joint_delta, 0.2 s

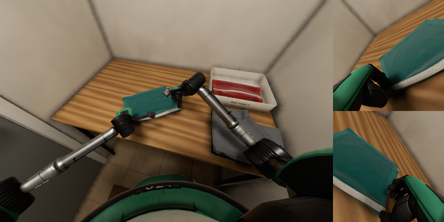R joints 28 26 -31 108 22 -83 23, 492 -130 67, -6 -1 -100, 97 25 -6, 39, tips 15 20 124, 21 74 125, 4 74 125, -12 74 121, -28 76 109. L joints 25 39 -55 122 -4 -87 75, 427 112 32, 14 5 -99, -95 -26 -14, 0, tips 17 -45 122, 20 -60 127, 4 -55 125, -13 -50 121, -28 -52 109. Torso joints 281. Base. Head -7 49. Camera 101 -31 529, 59 -7 -80, -12 -99 -1

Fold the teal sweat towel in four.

R494501500499501501502493t501508499i499497499m500499500r500498500l500498500 L500500500500501500500500t504467480i499527488m501510495r500499500l500500500
